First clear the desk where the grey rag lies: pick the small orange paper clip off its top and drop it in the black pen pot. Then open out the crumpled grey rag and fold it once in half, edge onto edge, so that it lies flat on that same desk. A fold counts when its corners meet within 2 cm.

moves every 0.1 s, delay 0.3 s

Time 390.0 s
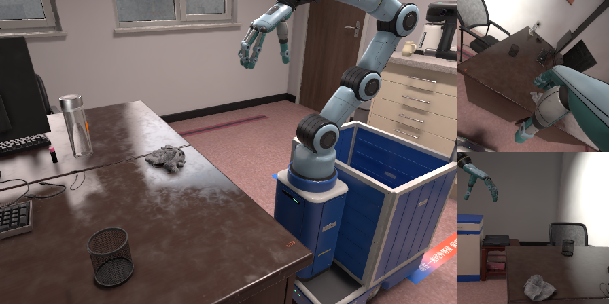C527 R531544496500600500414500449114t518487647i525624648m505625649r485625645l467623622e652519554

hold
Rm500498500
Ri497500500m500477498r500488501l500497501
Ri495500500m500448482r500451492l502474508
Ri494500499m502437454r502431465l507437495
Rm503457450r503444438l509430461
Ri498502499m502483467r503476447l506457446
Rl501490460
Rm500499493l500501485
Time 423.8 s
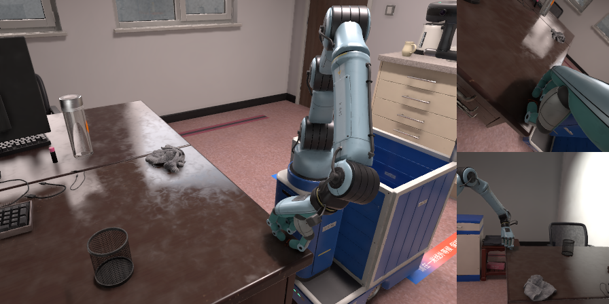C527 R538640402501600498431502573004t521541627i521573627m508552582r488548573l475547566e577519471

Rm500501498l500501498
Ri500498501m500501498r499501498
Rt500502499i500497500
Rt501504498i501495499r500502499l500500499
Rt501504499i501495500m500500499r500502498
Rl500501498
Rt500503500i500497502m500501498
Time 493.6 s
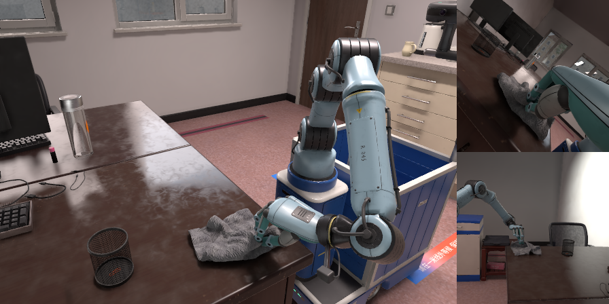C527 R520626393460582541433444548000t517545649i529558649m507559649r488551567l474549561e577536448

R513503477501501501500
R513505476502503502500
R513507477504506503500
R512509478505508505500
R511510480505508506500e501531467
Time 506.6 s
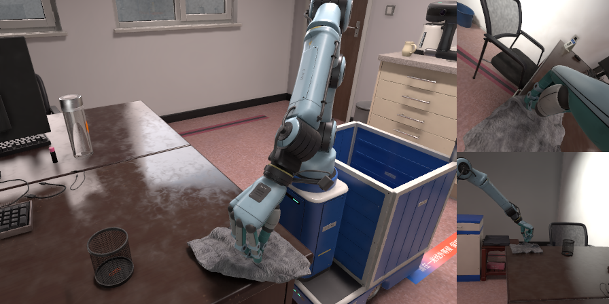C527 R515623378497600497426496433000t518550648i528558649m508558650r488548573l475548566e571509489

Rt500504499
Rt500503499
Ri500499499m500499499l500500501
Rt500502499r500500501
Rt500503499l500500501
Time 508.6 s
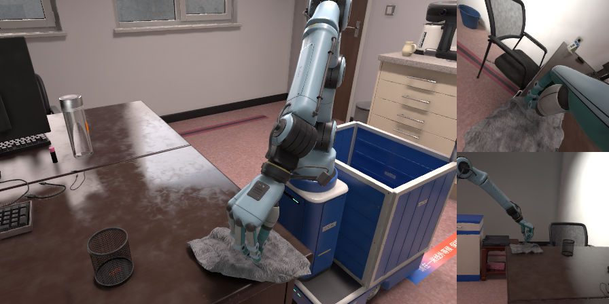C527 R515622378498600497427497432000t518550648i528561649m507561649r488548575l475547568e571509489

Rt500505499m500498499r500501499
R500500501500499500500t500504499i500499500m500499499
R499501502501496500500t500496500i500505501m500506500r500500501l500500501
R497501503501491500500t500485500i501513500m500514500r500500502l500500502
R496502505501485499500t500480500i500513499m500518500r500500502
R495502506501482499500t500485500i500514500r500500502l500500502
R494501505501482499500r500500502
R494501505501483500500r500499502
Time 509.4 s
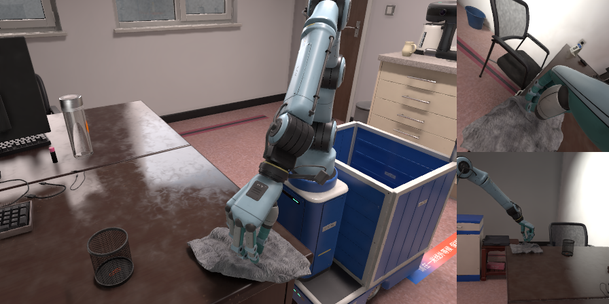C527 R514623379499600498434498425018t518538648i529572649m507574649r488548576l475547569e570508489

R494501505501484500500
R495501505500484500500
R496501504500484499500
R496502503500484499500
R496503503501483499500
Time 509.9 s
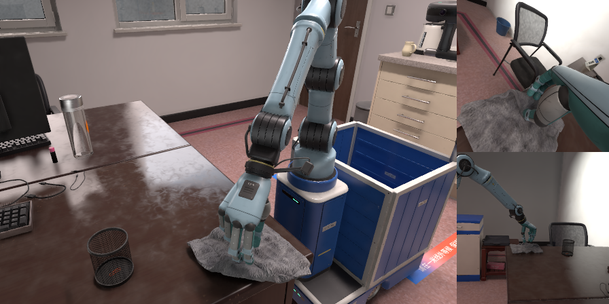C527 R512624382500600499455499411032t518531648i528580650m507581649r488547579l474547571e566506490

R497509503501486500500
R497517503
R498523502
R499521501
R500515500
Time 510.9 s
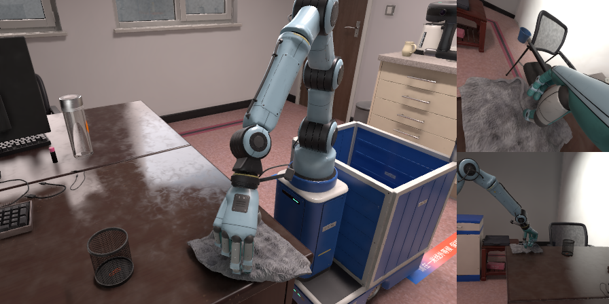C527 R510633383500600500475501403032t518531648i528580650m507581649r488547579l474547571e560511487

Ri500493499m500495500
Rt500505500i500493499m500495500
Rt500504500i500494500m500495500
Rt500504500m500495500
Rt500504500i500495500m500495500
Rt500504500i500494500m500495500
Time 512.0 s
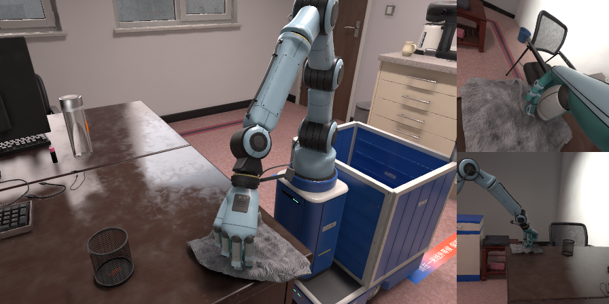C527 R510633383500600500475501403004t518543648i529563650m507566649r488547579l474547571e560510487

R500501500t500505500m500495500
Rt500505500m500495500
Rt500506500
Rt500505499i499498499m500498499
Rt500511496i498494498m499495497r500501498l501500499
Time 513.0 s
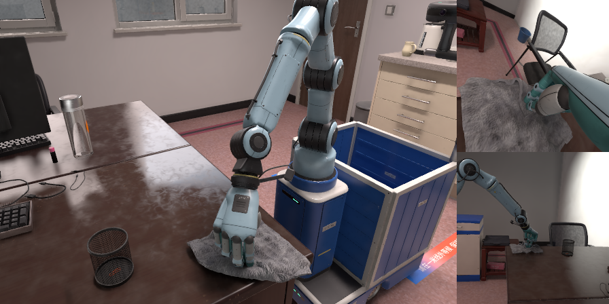C527 R510633383500600500475500403000t518550648i529558649m508558650r488548576l475547568e560511487

Rr500500497l500500497
Rr500501497l500500497
Rr500501497
Rr499501497l500501498
R500494498501500499500r499501498
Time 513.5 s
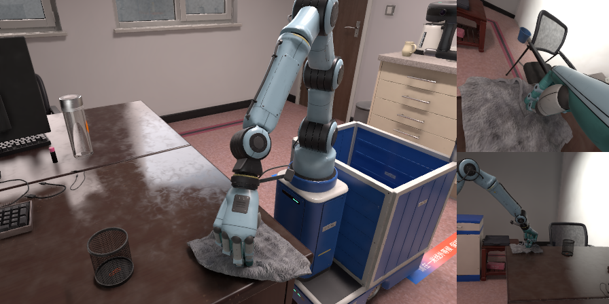C527 R510633383500600500475500403000t517549649i528557648m508557649r489548571l475548564e560511487

R500487496503500499500l500501499
R499479494505499499500r500502499l500501499
R499474494506499498500r500502499
R498473495506500498500r500502499
R498477495505501499500
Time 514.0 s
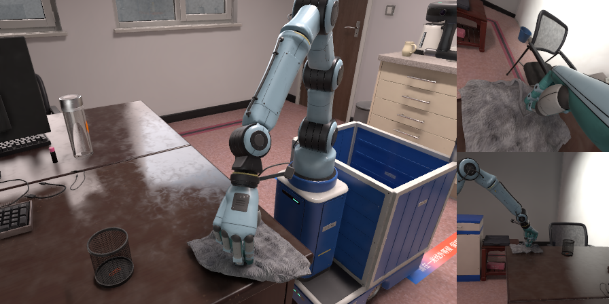C527 R510630382501600503476504403000t517549649i528557648m508557649r488549568l474549561e560510487

R498484497504500499500t500502500i501504501m500503500r500499502l501499502
R499492498r500498506l501498505
Rt501502499r500498508l501498507
Rr500499507l500499506
Rl500499504
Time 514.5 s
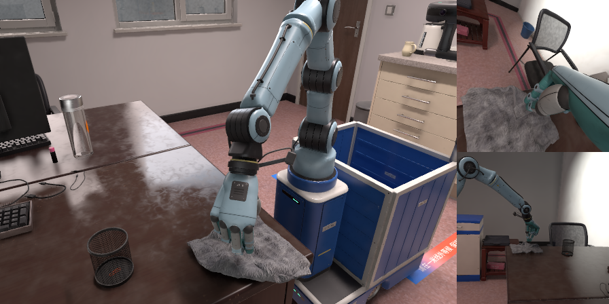C527 R510621381503599510476511404000t517548649i528558649m508560650r488549570l475548563e561508486

Rt500502499r500499503
Rl501500501
hold
Rt500503499m500500499l500500501
hold
Rt501504499
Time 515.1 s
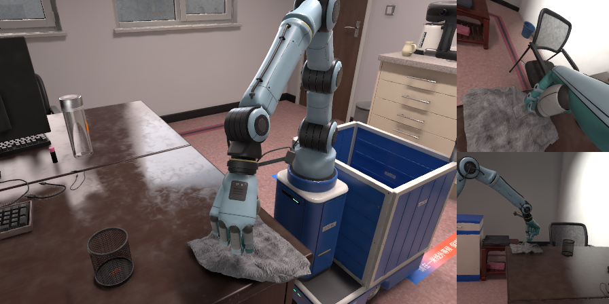C527 R509621381503599510476511403000t517548648i528558649m508560649r488547578l475546570e561508486

Rm500499500
Rr500500499l501500499
hold
hold
Rt500503499
hold
hold
hold
hold
hold
hold
hold
hold
hold
hold
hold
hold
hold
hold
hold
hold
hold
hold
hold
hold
Ri501504501
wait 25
R502500500498503501500t500502499i502508502m500501500
R504499500496506503500t500494500i503511502m500508501
R506499500493511505500t500483500i503520501m500514500r500500501l500500501
R508499499492513506500t500479500i502523501m500519500
R509500499492513506500t500484500i500518499m500516500
R508500499492512505500i498510499m500510500
R507499499493511505500t501498500i498503499
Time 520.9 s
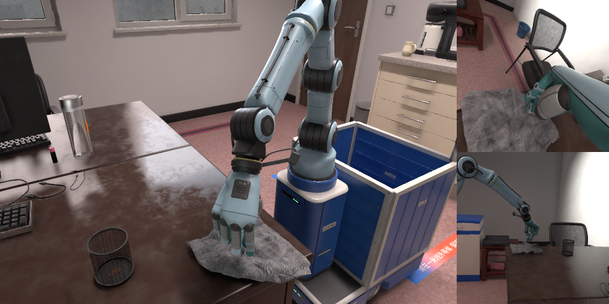C527 R511621381500600505468505406016t517537648i530571651m508571649r489547578l475546570e564507489

R507499499493510504500e511503509
R507499498494509504500e512509511
R507499499494508504500e513514514
R506499499494509504500e513518515
R506499499493510504500e514523517
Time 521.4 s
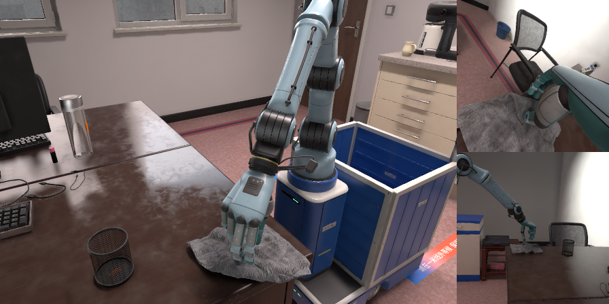C527 R514621380493600494452492413041t518526648i528585650m508585649r489547578l475546571e570506493

R507499498492512505500e516529519
R508500498490514506500e517533520
R509501498489516508500e517537519
R509502498488517508500
R509505498488517509500
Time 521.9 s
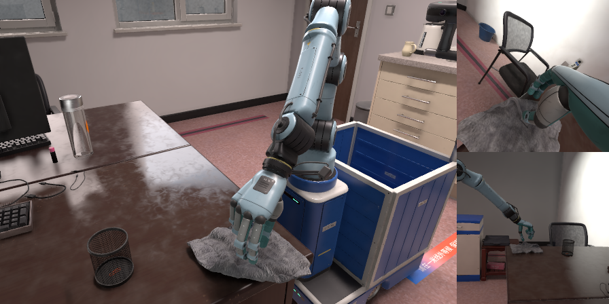C527 R516620378485598486440480422041t518526648i528585650m508585649r489547578l475546571e576517500

R508509498489516509500
R505512498491514509500
R502514497493511508500
R497514497496507506500
R494513496498503504500
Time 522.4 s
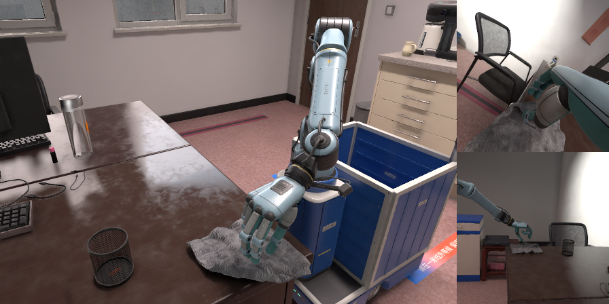C527 R519622377469592476427460444041t518526648i528585650m508585649r489547578l475546571e581531504

R492512495499501502500
R491511495499500501500
R490508494
R490504495
R493502496
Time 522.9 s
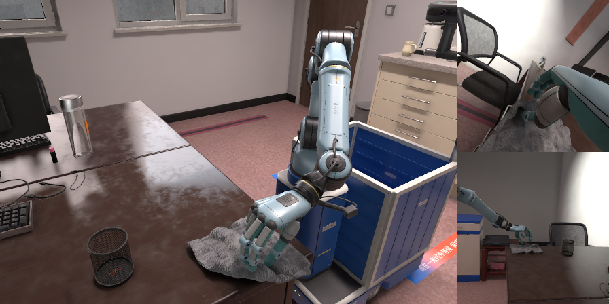C527 R517627375460588474426452452041t518526648i528585650m508585649r489547578l475546571e581537500

hold
hold
hold
hold
Re499491495
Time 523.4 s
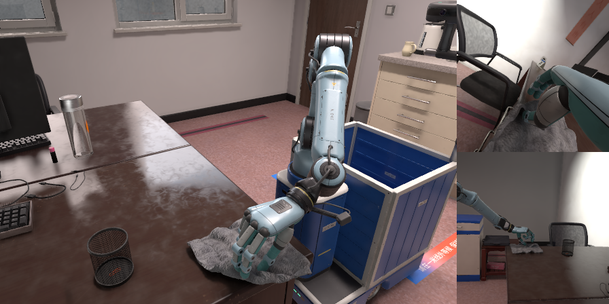C527 R514629373460588473426452453041t518526648i528585650m508585649r489547578l475546571e580539498

Re498484490
Re497479487
Re497478486
Re496479485
Re496479485
Re496480485
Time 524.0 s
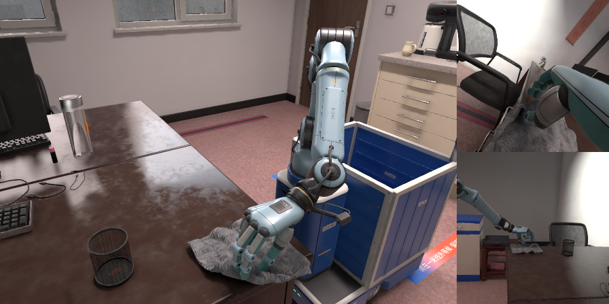C527 R514629373460588473426452453041t518526648i528585650m508585649r489547578l475546571e579532494

Re496481485
Re496482485
Re496483485
Re497484485
Re497485486
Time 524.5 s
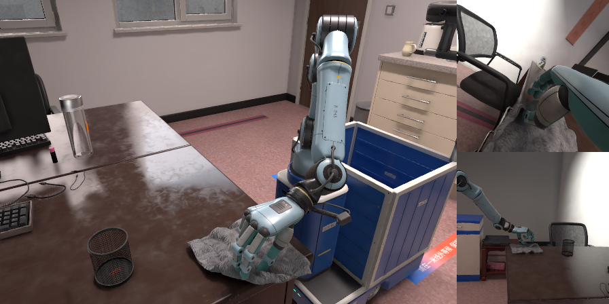C527 R514629373460588473426452453041t518526648i528585650m508585649r489547578l475546571e577524488

Re497486486
Re497486486
Re497487486
Re497488487
Re497490488
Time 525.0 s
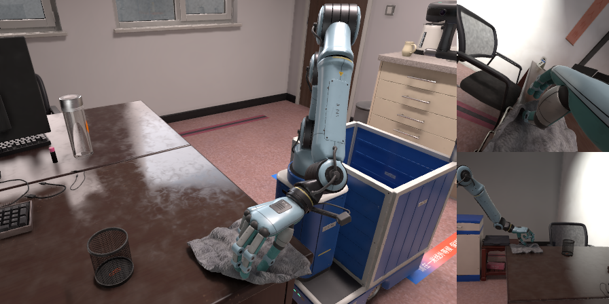C527 R514629373460588473426452453041t518526648i528585650m508585649r489547578l475546571e576517482

Rt500502500i500497500m500499500e497491489
R500498501501498499500
R501495502502496498500t501507499i500496499m500497499r500501499l500500499
R502489504504491496500t500502500i500498500m500498500r500501500l500500501
R503485506505487493500t500504499i500496499m500498499l501500500
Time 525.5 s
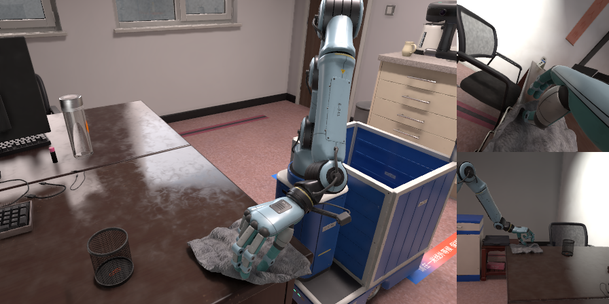C527 R514629373460588473426452452038t518528648i528583650m508584649r489547578l475546571e574512477

R501485507507484492500t500499500i500501500m500499500r500500501l500500501
R498489508508483492500i500501500
R495492507509482492500
R493496507510482492500
R492498506510482493500
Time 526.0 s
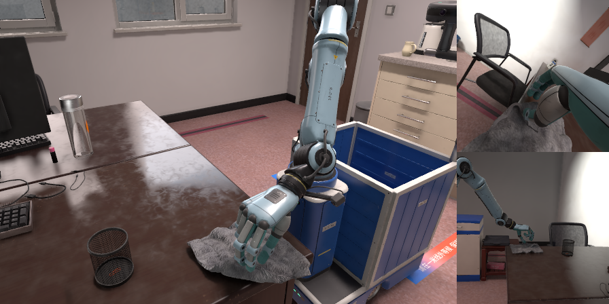C527 R515624376473593475433463435032t518531647i528581649m508581649r489548579l475546571e573507487

R492499506510482493500
R492500506510482493500
R492501504510482493500
R492504504510483493500
R492508505510484494500
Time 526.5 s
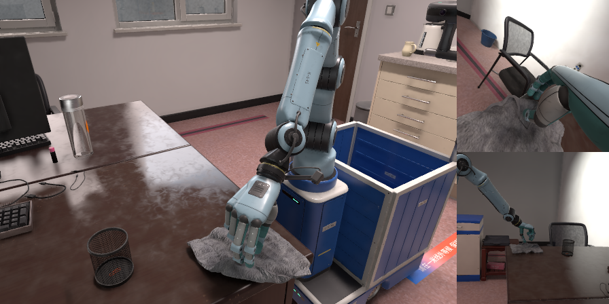C527 R513623379489598485451481415033t518530648i528581649m508581649r489548579l474546571e568505491

R494514504509486495500
R497519502508488496500
R499521500505492498500
R499519500503496499500
R500513500
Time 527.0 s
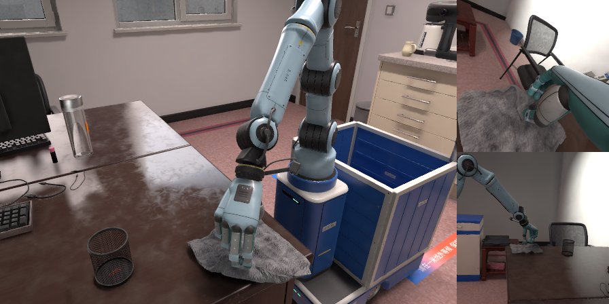C527 R510628381500600498472498404033t518530648i528581649m508581649r489548579l474546571e561506487

hold
hold
R500500500
hold
Rt500499500
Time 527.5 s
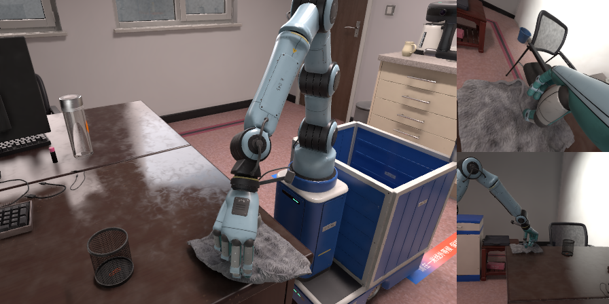C527 R510633381501600500475500403033t518530648i528581649m508581649r489548579l474546571e559508484

Rt500502500i500496500m500497500
Rt500504500i500495500m500496500
R500501500i500495500m500496500
Rt500503500i500495500m500496500
Rt500503500i500495500m500496500
Ri500494500m500496501
Rt499503500i500494499m500496500
Rt499503500i500494500m500495500
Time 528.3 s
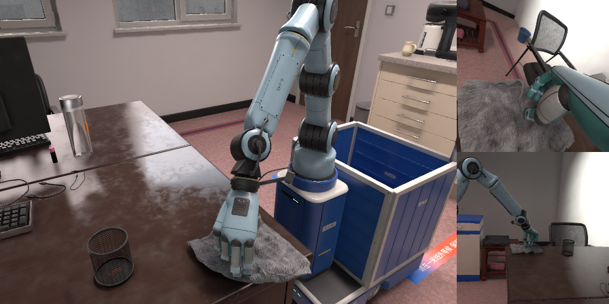C527 R510634381500600500475500403023t518534648i528574649m508576649r489548579l474546571e559509483

Rt500504500i500495500m500495500
Rt500504500i500495500m500495500
Rt500504500i500494500m500495500
Rt500504500i500494500m500495500
Rt500504500i499494499m500495500
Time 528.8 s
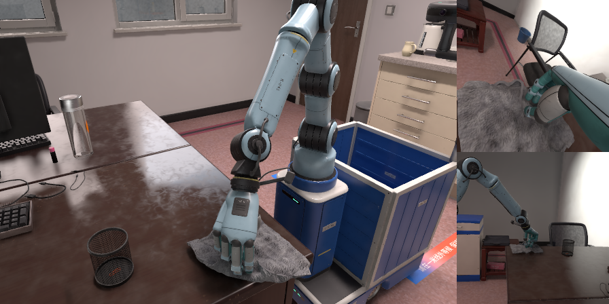C527 R510634381501600500475500403010t518539648i529566649m508568649r489548579l474546571e559509483

Rt500504500m500494500
Rt500505500m500494500
Rt500505500
Rt500506499
Rt500507499
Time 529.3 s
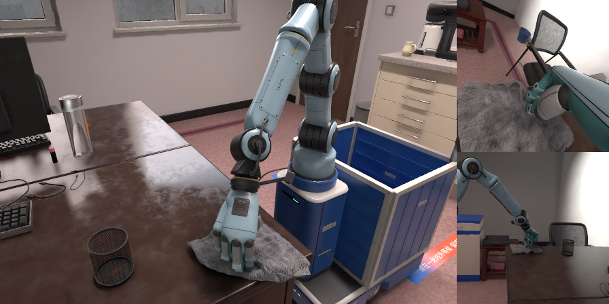C527 R510634381500600500475500403000t518544648i528559649m508560650r489548579l474546571e559509483

Rt500507498i499497499m499496498r500500499l500500499
Rt501513496i498494498m499493497r500500497l501500497
Rt502519493i497490496m499490494r500500496
Rr500500496l501501497
Rm499491495r499500497l501501497
Rr499500497l501501497
Rr500500497l500500497
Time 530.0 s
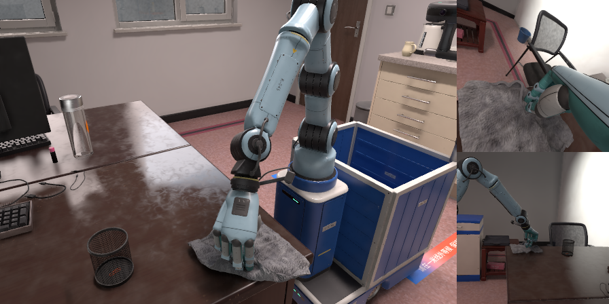C527 R510633381500600500475500403000t518546649i529559649m508558650r489548575l475546568e559508483

Rr500501497l500500497
Rr500501497
R500501500r500501497l500501497
Rr500501497
hold
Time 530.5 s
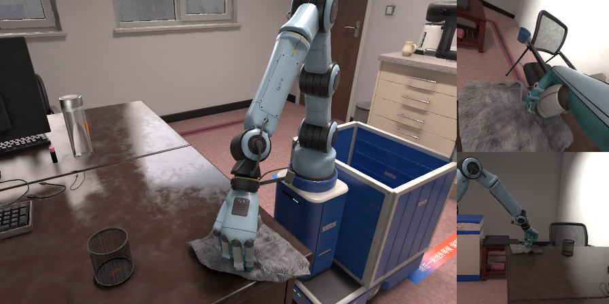C527 R510633381500600500475500403000t518546649i529559649m509558650r488548570l475548564e559508483

Rr499502499l500501499
Rr499502499
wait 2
R501502500
hold
R500497499501499499500
R500490497503499499500
R499482495504500499500
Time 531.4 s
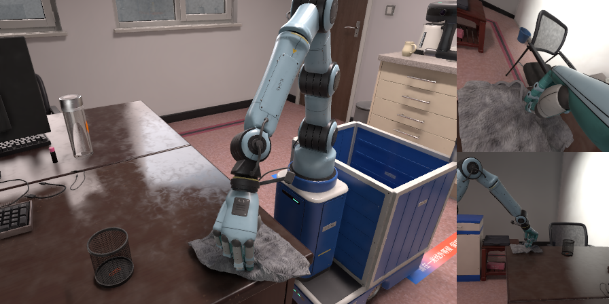C527 R510634381500600500475500403000t518546649i529559649m509558650r488551567l474549561e559508483

R499475494506500499500
R498476495506500498500
R498478496506500499500
R498484498504500499500
hold
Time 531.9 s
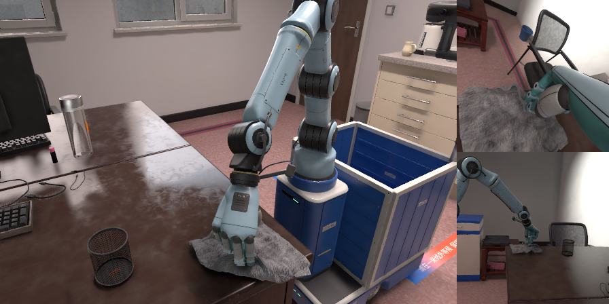C527 R510626380502600507476507403000t518546648i529559649m509558650r488551567l474549561e559508484

hold
hold
R500499499
R498499494501499498500
R497498488502496495500
R494499480504493490500
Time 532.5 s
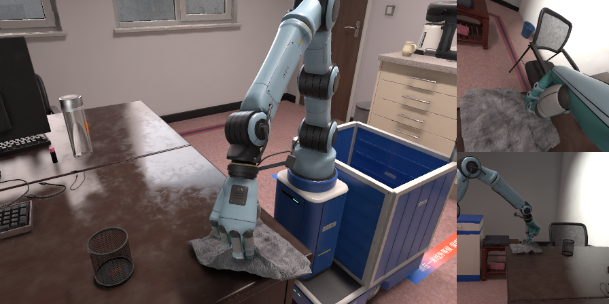C527 R510622379503599510476511403000t518546648i529559649m509558650r488551567l474549561e560507484

R492499473505491487500
R490504468507490485500
R491508467508491484500
R492512472509493486500
R493513477508495488500
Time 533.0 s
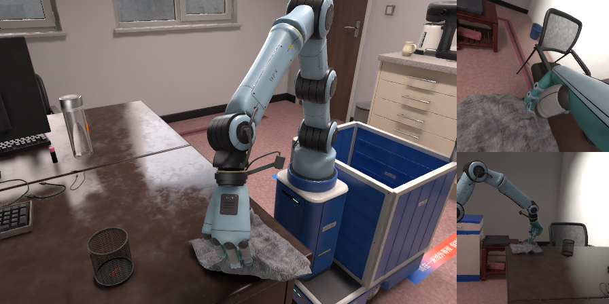C527 R508622371516597517488519403000t518546648i529559649m509558650r488551567l474549561e551515473

R495516481506496491500
R495518484505497493500
R496518486504497494500
R496516488503498495500
R498511493
